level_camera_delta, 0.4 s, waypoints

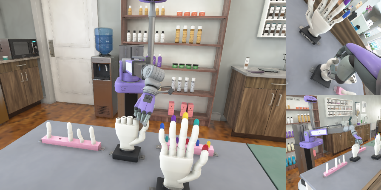R 17 354 643, -17 98 3, -21 0 -98, 0, tips 17 32 105, 18 61 105, 7 32 70, -8 29 64, -17 31 57. Base. Camera 1317, 1 32 95, 100 -3 0

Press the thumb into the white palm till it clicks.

R501499498500500500508t500493501i499506501m500500501r500500501l500500501
